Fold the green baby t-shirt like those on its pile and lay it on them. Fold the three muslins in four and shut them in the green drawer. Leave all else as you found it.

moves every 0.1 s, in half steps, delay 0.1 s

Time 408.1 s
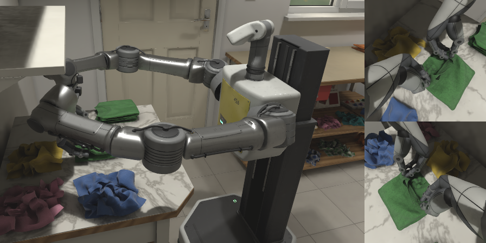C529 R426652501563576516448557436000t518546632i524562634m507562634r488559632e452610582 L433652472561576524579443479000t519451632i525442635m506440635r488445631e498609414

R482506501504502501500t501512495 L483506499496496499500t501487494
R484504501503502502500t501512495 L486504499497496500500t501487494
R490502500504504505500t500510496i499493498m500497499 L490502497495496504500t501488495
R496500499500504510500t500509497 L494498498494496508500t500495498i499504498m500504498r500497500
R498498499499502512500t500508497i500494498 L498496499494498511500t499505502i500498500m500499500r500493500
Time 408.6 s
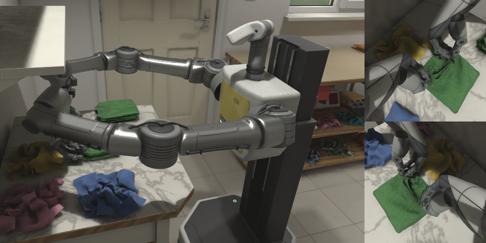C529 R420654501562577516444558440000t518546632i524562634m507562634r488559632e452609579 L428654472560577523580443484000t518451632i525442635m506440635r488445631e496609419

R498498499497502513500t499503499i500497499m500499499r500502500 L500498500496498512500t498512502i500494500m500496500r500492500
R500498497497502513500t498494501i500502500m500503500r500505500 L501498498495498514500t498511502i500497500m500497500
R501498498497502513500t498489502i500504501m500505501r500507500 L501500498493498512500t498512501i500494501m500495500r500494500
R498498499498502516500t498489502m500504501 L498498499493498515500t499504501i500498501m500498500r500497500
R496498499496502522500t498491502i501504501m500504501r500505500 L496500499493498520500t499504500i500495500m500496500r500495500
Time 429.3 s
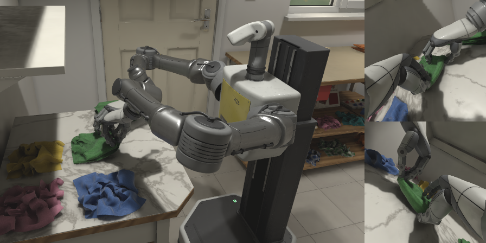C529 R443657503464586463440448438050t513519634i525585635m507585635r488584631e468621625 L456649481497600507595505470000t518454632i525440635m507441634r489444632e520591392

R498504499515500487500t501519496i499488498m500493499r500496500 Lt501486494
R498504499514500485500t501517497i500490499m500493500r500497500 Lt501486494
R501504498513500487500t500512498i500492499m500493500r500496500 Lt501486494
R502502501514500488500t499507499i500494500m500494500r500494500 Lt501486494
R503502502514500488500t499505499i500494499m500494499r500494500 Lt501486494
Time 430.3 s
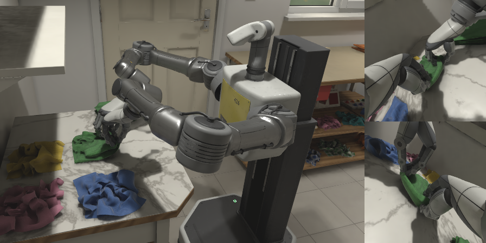C529 R443660504482597482433474431011t517541631i524567634m507571634r488569632e464614619 L456649481497600507595505470000t518454632i525440635m507441634r489444632e520591392

R505502504t500508498i500493498m500495499r500497500 Lt501486494
Rt499506498 Lt501486494
Rt499504499i500495499r500497500 Lt501486494
Rt499503499m500497499 Lt501486494
Rt499502500i499496500 Lt501486494
R503500502t499501500m500497500 Lt501486494
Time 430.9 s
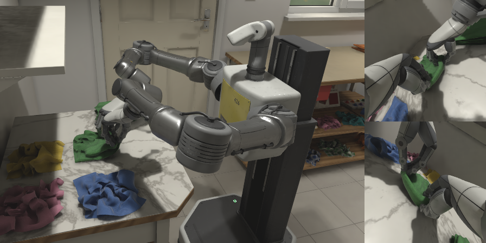C529 R444660505482597483433475430009t517542632i525566635m507568634r488565632e464614619 L456649481497600507595505470000t518454632i525440635m507441634r489444632e520591392

Rt499501500i500497499r500498499 Lt501486494
Rt499500500i500497499 Lt501486494
Rt499499501i500498500 Lt501486494
Rt499498501i500499500m500499500r500498500 Lt501486494
Rt499498501 Lt501486494
Rm500498500 Lt501486494
Rt500505498i499496499m499497499 Lt501486494
Rt501512496i499492498m499495498 Lt501486494
Rt501517494i499490497m499493498r500499500 Lt501486494
Rt501515495m500494498 Lt501486494
Rt501514495i499491497 Lt501486494
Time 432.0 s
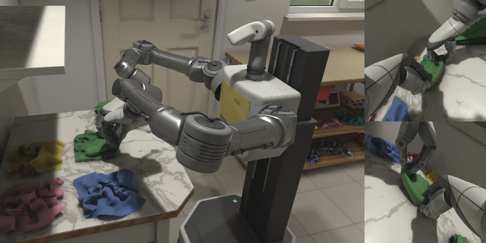C529 R444659505482597483433475430007t517542632i525564635m506566635r488562632e464613619 L456649481497600507595505470000t518454632i525440635m507441634r489444632e520591392

Rt501514495m500494498r500499500 Lt501486494
Rt501514495i498490497r500498500 Lt501486494
Rt501514495 Lt501486494
Rt501514495 Lt501486494
R502500501t501514495 Lt501486494
R503496502501502498500t501514495m500494498 Lt501486494
R503488502501502496500t501515495 L503498500501500498500t501486494
R505480504502502494500t501515495 L501496498t501486494
R504472505502504491500t501515495i499489497m500494498r500498499 L501494498501500498500t501486494
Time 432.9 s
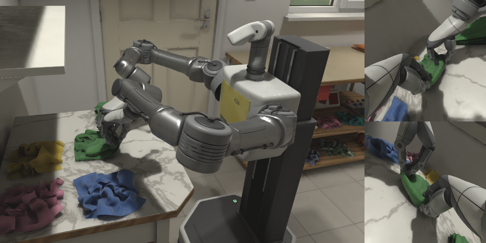C529 R444658506484597483432477431006t517542633i524564635m507565635r488561632e464613619 L456649481497600508595505470000t518454632i525440635m507441634r489444632e520591392

R502468507503504490500t501515494m499493498 L501492498502498497500t501486494
R501466506503504490500t501516494i499489496 L503490500t501486494
R500464503504502491500t501516494i499489496r500498500 L501490498501498496500t501486494
R500464500504502488500t501517494 L498486499502500494500t501486494
R497464498504502488500t501517493i498489496m500493497 L497482498503500492500t501486494
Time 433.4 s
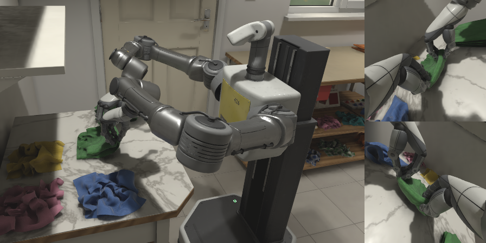C529 R445650507492599486428485432006t517541633i525563635m506564635r488559632e465608619 L456647481500600509596502471000t518454632i525440635m507441634r489444632e521591392

R495466496504500488500t501517493 L497478498502498491500t501486494
R495466496504500488500t501517493 L495472496500498493500t501486494
R494466498503500490500t501517493 L494466498502500494500t501486494
R491466498503500490500t501517494 L491462496503500492500t501486494
R491466496504500488500t501517494 L491462496502498491500t501486494
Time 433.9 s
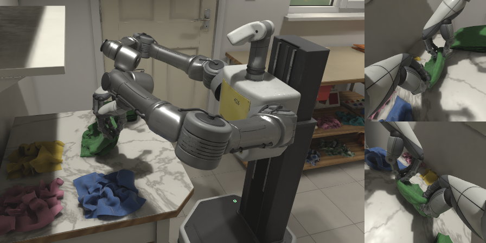C529 R443642507503599489427495432006t517541633i524563635m506564635r488559632e464604616 L454641480507599511596496472000t518454632i525440635m507441634r489444632e520589393

R489468494504500488500t501517494 L491460496502498491500t501486494
R488468496504500488500t502518493 L491460496503500492500t501486494
R490468497503500490500t502518493 L489462494503500492500t501486494
R491468496503500490500t502518493 L489464494503500492500t501486494
R491468496504500491500t502518493 L491464496502498494500t501486494
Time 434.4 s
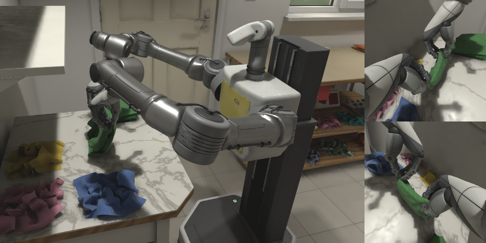C529 R441634506514599493427505432006t517541634i524563635m506564635r488559632e462602612 L451631479515598513595490472000t518454632i525440635m507441634r489444632e519587395

R488468496504500491500t502518493e493484480 L491466496501498496500t501486494
R490468497503500492500t502518493 L491468496t501486494
R491470496503500492500t502518493 L488468496500500497500t501486494
R489470494503500492500t502518493 L486468495501500496500t501486494
R486470495502500491500t502518493 L486468495t501486494
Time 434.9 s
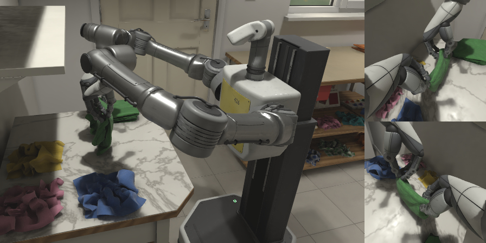C529 R438626505522598496428513432006t517541634i524563635m506564635r488559632e460598607 L448623478518597514595486473000t518454632i525440635m507441634r489444632e517585397

R486470495502500494500t502518493i499489496 L489470494500498497500t501486494
R489470494503500492500t502518493 L489468494500498497500t501486494
R488470496503500492500t502518493 L486468495t501486494
R488472496503500492500t502518493 L486472495501500498500t501486494
R490476497502500494500t502518493 L489476494502500497500t501486494
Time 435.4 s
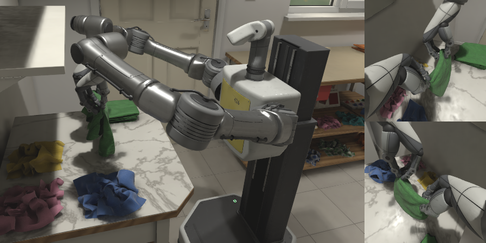C529 R434619504529596498429520432006t517541634i525563635m506564635r488559632e459595601 L444615477521597515595484474000t518454632i525440635m506441634r489444632e516582400

R494480495501500496500t502518493 L492480497t501486494e494492511
R497486498t502518493 L495486496t501486494
Rt502518493 L500492497t501486494
Rt502518493 Lt501486494
R501498498t502518493 Lt501486494
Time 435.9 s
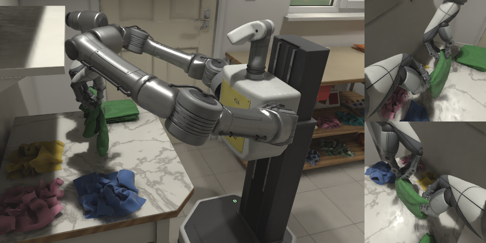C529 R432615503531595499430522433006t517541634i525563635m506564635r488559632e458594598 L442612476522596516595482473000t518454632i525440635m507441634r489444632e515581402

R501498498501500498500t502518493 Lt501486494
R503498500t502518493 L503498500t501486494
Rt502518493 L503498500498500499500t501486494
Rt502518493 Lt501486494
Rt502518493 Lt501486494
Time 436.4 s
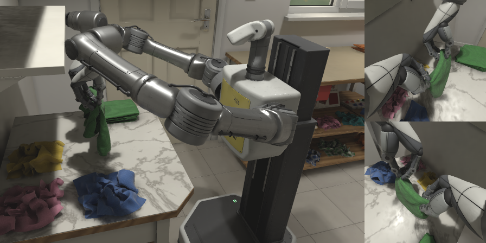C529 R432615503532595499430523433006t517541634i525562635m506564635r488559632e458594598 L442612476523596515595482473000t518454632i525440635m507441634r489444632e515580403

Rt502518493 Lt501486494
Rt502518493 Lt501486494
Rt502518493 Lt501486494
Rt502518493 Lt501486494
Rt502518493 Lt501486494
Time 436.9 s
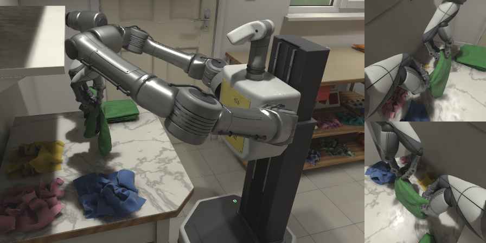C529 R432615503532595499430523433006t517541634i525563635m506564635r488559632e458594598 L442612476523596515595482474000t518454632i525440635m507441634r489444632e515580403

Rt502518493 Lt501486494
Rt502518493 Lt501486494
Rt502518493 Lt501486494
Rt502518493 Lt501486494
Rt502518493 Lt501486494
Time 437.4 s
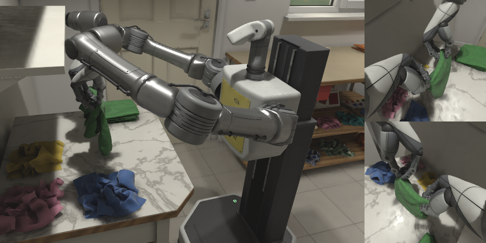C529 R432615503532595499430523433006t517541634i525563635m506564635r488559632e458594598 L442612476523596515595482473000t518454632i525440635m506441634r489444632e515580403

Rt502518493 Lt501486494
Rt502518493 Lt501486494
Rt502518493 Lt501486494
Rt502518493 Lt501486494
Rt502518493 Lt501486494
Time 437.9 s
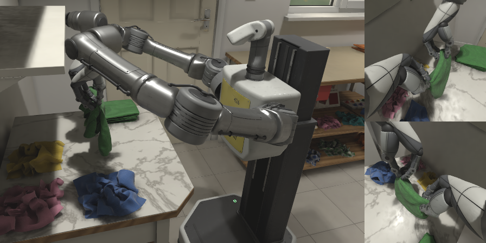C529 R432615503532595499430523433006t517541634i525563635m506564635r488559632e458594598 L442612476523596515595482473000t518454632i525440635m507441634r489444632e515580403

Rt502518493 Lt501486494
Rt502518493 Lt501486494
Rt502518493 Lt501486494
Rt502518493 Lt501486494
Rt502518493 Lt501486494
Rt502518493 Lt501486494
Rt502518493 Lt501486494
Rt502518493 Lt501486494
Rt502518493 Lt501486494
Rt502518493 Lt501486494
Rt502518493 Lt501486494
Rt502518493 Lt501486494
Rt502518493 Lt501486494
Rt502518493 Lt501486494
Rt502518493 Lt501486494
Rt502518493 Lt501486494
Rt502518493 Lt501486494
Rt502518493 Lt501486494
Rt502518493 Lt501486494
Rt502518493 Lt501486494
Rt502518493 Lt501486494
Rt502518493 Lt501486494
Rt502518493 Lt501486494
Rt502518493 Lt501486494
Rt502518493 Lt501486494
Rt502518493 Lt501486494
Rt502518493 Lt501486494
Rt502518493 Lt501486494
Rt502518493 Lt501486494
Rt502518493 Lt501486494
Rt502518493 Lt501486494
Rt502518493 Lt501486494
Rt502518493 Lt501486494
Rt502518493 Lt501486494
Rt502518493 Lt501486494
Rt502518493 Lt501486494
Rt502518493 Lt501486494
Rt502518493 Lt501486494
Rt502518493 Lt501486494
Rt502518493 Lt501486494
Rt502518493 Lt501486494
Rt502518493 Lt501486494
Rt502518493 Lt501486494
R498498499499500502500t502518493 L498496499t501486494
R495496496t502518493 L495496496500498503500t501486494
R488494496499502504500t502518493 L488494496t501486494
R480490493500504507500t502518493 L479490491498496503500t501486494
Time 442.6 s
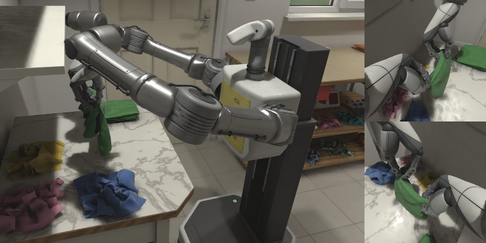C529 R432615503531595499430522433006t517541634i525562635m506564635r488559632e458594597 L441611476522596515595482474000t518454632i525440635m507441634r489444632e515580403

R472488491500504510500t502518493 L470486490496496505500t501486494
R467488487499502512500t502518493 L467484487496496509500t501486494
R503498500500500500500t502518493 L503498500500500500500t501486494
R516504505t502518493 Lt501486494
Rt502518493 Lt501486494
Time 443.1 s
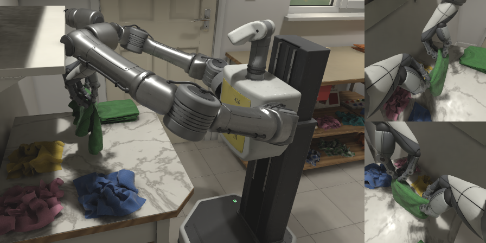C529 R428614502527596498427519434006t517541634i525562635m506564635r488559632e458593596 L438610475521597515596483476000t518454632i525440635m506441634r489444632e513580405

Rt502518493 Lt501486494
Rt502518493 Lt501486494
Rt502518493 Lt501486494
Rt502518493 Lt501486494
Rt502518493 Lt501486494
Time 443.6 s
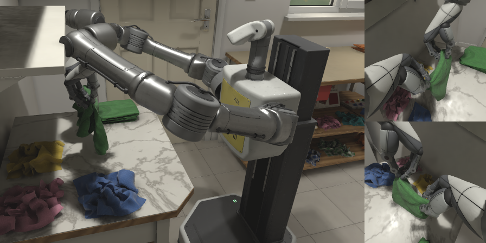C529 R428614502528596498427519434006t517541634i525562635m506564635r488559632e458593596 L438610475521597515596483476000t518454632i525440635m506441634r489444632e513580405

Rt502518493 Lt501486494
Rt502518493 Lt501486494
Rt502518493 Lt501486494
Rt502518493 Lt501486494
Rt502518493 Lt501486494
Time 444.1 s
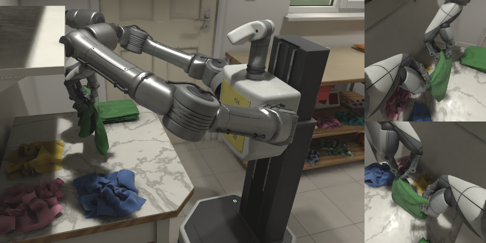C529 R428614502528596498427519434006t517541634i525563635m506564635r488559632e458593596 L438610475521597515596483476000t518454632i525440635m506441634r489444632e513580405

Rt502518493 Lt501486494
Rt502518493 Lt501486494
Rt502518493 Lt501486494
Rt502518493 Lt501486494
Rt502518493 Lt501486494
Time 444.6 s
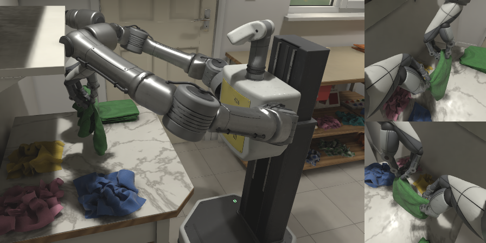C529 R428614502528596498427519434006t517541634i525563635m506564635r488559632e458593596 L438610475521597515596483476000t518454632i525440635m506441634r489444632e513580405

Rt502518493 Lt501486494
Rt502518493 Lt501486494
Rt502518493 Lt501486494
Rt502518493 Lt501486494
Rt502518493 Lt501486494
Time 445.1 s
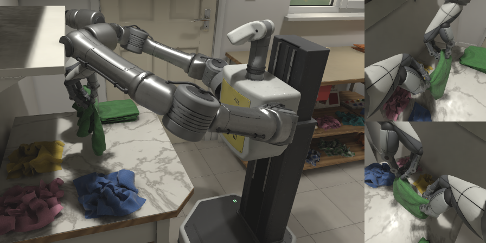C529 R428614502528596498427519434006t517541634i525563635m506564635r488559632e458593596 L438610475521597515596483476000t518454632i525440635m506441634r489444632e513580405

Rt502518493 Lt501486494
Rt502518493 Lt501486494
Rt502518493 Lt501486494
Rt502518493 Lt501486494
Rt502518493 Lt501486494
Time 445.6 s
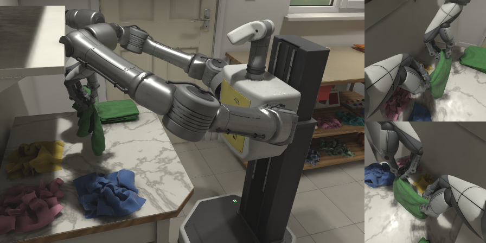C529 R428614502528596498427519434006t517541634i525563635m506564635r488559632e458593596 L438610475521597515596483476000t518454632i525440635m506441634r489444632e513580405

Rt502518493 Lt501486494
Rt502518493 Lt501486494
Rt502518493 Lt501486494
Rt502518493 Lt501486494
Rt502518493 Lt501486494
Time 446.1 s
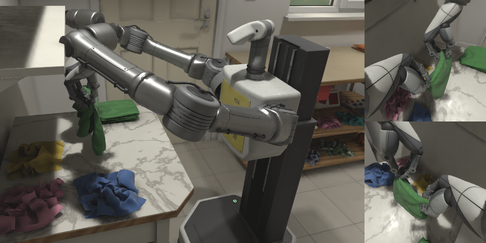C529 R428614502528596498427519434006t517541634i525563635m506564635r488559632e458593596 L438610475521597515596483476000t518454632i525440635m506441634r489444632e513580405

Rt502518493 Lt501486494
Rt502518493 Lt501486494
Rt502518493 Lt501486494
Rt502518493 Lt501486494
Rt502518493 Lt501486494
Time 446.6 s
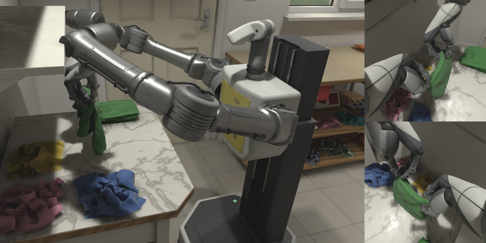C529 R428614502528596498427519434006t517541634i525563635m506564635r488559632e458593596 L438610475521597515596483476000t518454632i525440635m506441634r489444632e513580405

Rt502518493 Lt501486494
Rt502518493 Lt501486494
Rt502518493 Lt501486494
Rt502518493 Lt501486494
Rt502518493 Lt501486494
Rt502518493 Lt501486494
R503498500500500503500t502518493 L503498500500500503500t501486494
R506498499498500506500t502518493 L506498499498500506500t501486494
